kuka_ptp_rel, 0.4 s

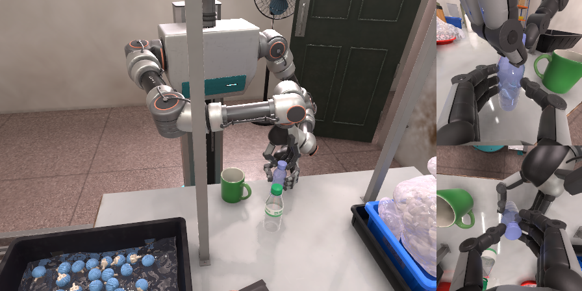R joints 81 -1 -79 73 -102 97 163, 506 103 884, 0 1 -100, 1 100 1, 19, tips 0 -13 141, 23 25 147, 0 23 147, -23 19 146. L joints -4 35 -22 115 -121 16 -119, 510 109 811, 76 -63 -16, -64 -77 1, 36, tips 0 28 144, 23 -25 146, 0 -25 146, -23 -25 146. Torso joints 611. Base. Camera 1173 -318 1475, -79 25 -57, 30 95 0

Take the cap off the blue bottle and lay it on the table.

R: PTP_REL {A1 0.52, A2 0.26, A3 -0.75, A4 -0.16, A5 0.72, A6 -0.41, A7 -14.22}
R: GRIP(4.7)
L: GRIP(21.1)
